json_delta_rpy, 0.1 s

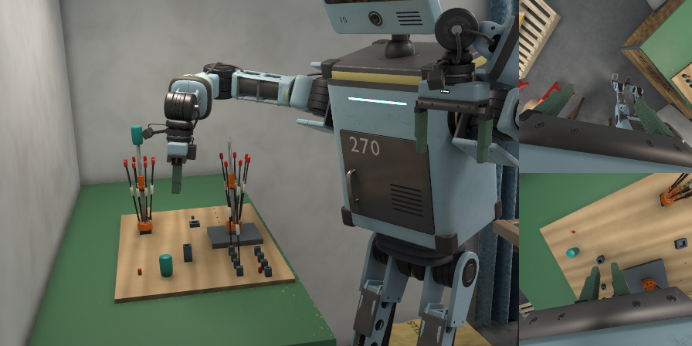R 440 -381 197, 14 -2 -99, -61 -79 -7, 21. L 322 333 377, 0 0 -100, 0 -100 0, 110. Base. Camera 1262 924 625, -62 -74 -25, -76 65 -4

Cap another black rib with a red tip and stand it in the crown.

{"right": {"position": {"x": 19.1, "y": 4.9, "z": -16.9}, "rotation": {"roll": -1.0, "pitch": -0.2, "yaw": 2.1}}}
